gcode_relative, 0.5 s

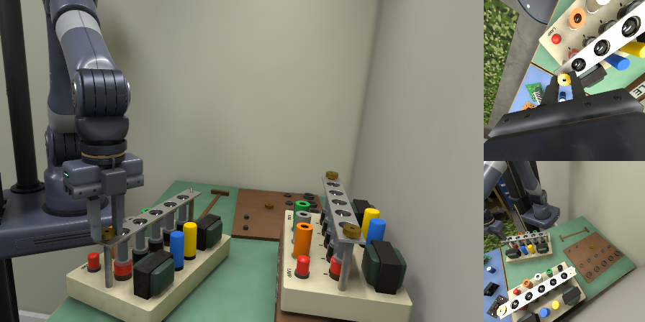R 91 -420 960, 0 0 -100, 96 28 0, 24. Base. Camera 33 -991 1255, 44 85 -29, 89 -44 7

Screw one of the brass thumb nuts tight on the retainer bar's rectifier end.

G91 G1 X-0.2 Y0.4 Z-0.1 A0.0 B-0.3 C1.7 S39.5
